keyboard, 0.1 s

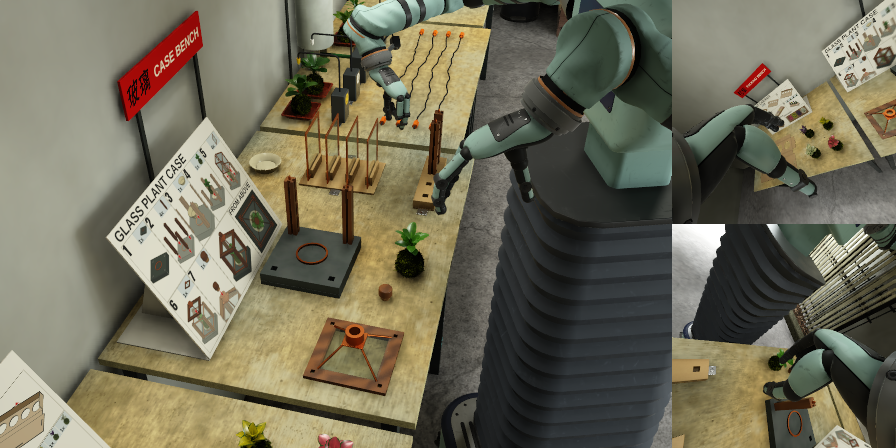R 107 758 1344, 0 100 -1, 51 -1 -86, 20, tips 13 16 105, 13 62 105, 5 37 62. L 154 470 655, 0 100 0, 100 0 8, 81, tips 13 10 103, 18 -89 104, 3 -89 105. Base. Camera 1007, -1 61 79, 100 2 0

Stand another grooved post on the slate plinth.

R> d9 w12 q4 x1
